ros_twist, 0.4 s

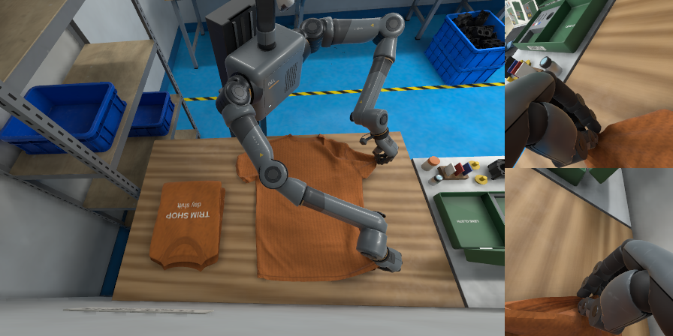R 774 -222 38, -4 -2 -100, 91 41 -5, 0, tips 17 44 121, 24 58 125, 6 55 124, -13 50 121. L 569 136 54, -4 -1 -100, -99 -16 4, 0, tips 16 -45 120, 24 -56 124, 6 -55 124, -13 -50 121. Base. Camera 565 -567 957, -38 30 -87, 73 68 -8

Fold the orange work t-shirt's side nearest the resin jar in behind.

right_twist: {linear: {x: 0.002, y: 0.000, z: -0.030}, angular: {x: 0.00, y: -0.04, z: 0.00}}
right_gripper: {position: 0.000}
right_thumb: {thumb_x: 0.000, thumb_y: 0.000, thumb_z: 0.000}
right_index: {index_x: 0.000, index_y: 0.000, index_z: 0.000}
right_middle: {middle_x: 0.000, middle_y: 0.000, middle_z: 0.000}
right_ring: {ring_x: 0.000, ring_y: 0.000, ring_z: 0.000}
left_twist: {linear: {x: 0.016, y: 0.001, z: -0.055}, angular: {x: 0.01, y: -0.14, z: -0.05}}
left_gripper: {position: 0.000}
left_thumb: {thumb_x: 0.000, thumb_y: 0.000, thumb_z: 0.000}
left_index: {index_x: 0.000, index_y: 0.000, index_z: 0.000}
left_middle: {middle_x: 0.000, middle_y: 0.000, middle_z: 0.000}
left_ring: {ring_x: 0.000, ring_y: 0.000, ring_z: 0.000}
cmd_vel: {linear: {x: 0.000, y: 0.000}, angular: {z: 0.000}}
